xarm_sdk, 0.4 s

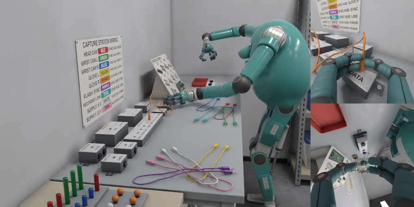R 412 -310 1000, -13 73 -67, -97 5 24, 25, tips 0 -22 129, 12 20 130, -12 21 130. L 607 381 851, 83 56 -6, 56 -83 2, 3, tips 0 12 130, 12 -7 132, -12 -11 132. Base. Camera 211 2141 1275, 24 -94 -24, -97 -24 -3
right.set_servo_cartesian([412.4, -309.7, 1000.0, 160.1, 44.6, -107.3])
right.set_gripper_position(168)
right.move_thumb(0.0, -21.5, 129.3)
right.move_index(11.5, 20.2, 130.4)
right.move_middle(-11.5, 20.9, 130.4)
left.set_servo_cartesian([606.9, 380.6, 851.5, 160.7, -86.4, 53.5])
left.set_gripper_position(23)
left.move_thumb(0.0, 11.6, 130.0)
left.move_index(11.5, -6.9, 132.2)
left.move_middle(-11.5, -11.0, 131.8)
base.move(0.0, 0.0, 0.0)

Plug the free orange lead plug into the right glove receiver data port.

right.set_servo_cartesian([394.6, -310.7, 990.3, 166.7, 40.6, -85.6])
right.set_gripper_position(130)
right.move_thumb(0.0, -19.7, 129.2)
right.move_index(11.5, 19.2, 130.8)
right.move_middle(-11.5, 18.8, 130.7)
left.set_servo_cartesian([607.9, 380.9, 853.5, 165.6, -85.8, 48.4])
left.set_gripper_position(181)
left.move_thumb(0.0, 23.1, 129.8)
left.move_index(11.5, -22.5, 130.5)
left.move_middle(-11.5, -21.8, 130.8)
